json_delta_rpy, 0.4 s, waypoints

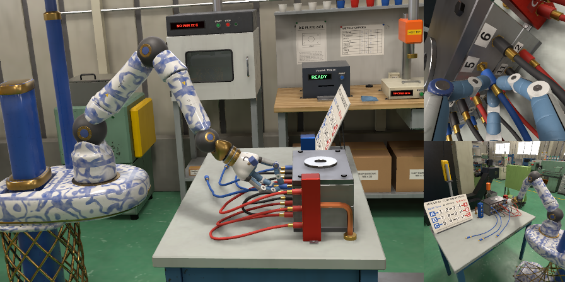R 650 -175 954, 80 -6 -59, -59 4 -80, 9, tips 0 -15 142, 10 6 144, -11 5 145. Base. Camera 535 -1761 1525, -4 97 -26, 100 3 -6

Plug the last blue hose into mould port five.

{"arm": {"position": {"x": 6.2, "y": -0.6, "z": 2.2}, "rotation": {"roll": -0.1, "pitch": 1.0, "yaw": 0.7}, "grip": 0.00, "thumb": {"thumb_x": 0.0, "thumb_y": 9.9, "thumb_z": -5.1}, "index": {"index_x": -20.5, "index_y": -12.6, "index_z": -14.6}, "middle": {"middle_x": 21.5, "middle_y": -10.9, "middle_z": -15.0}}}
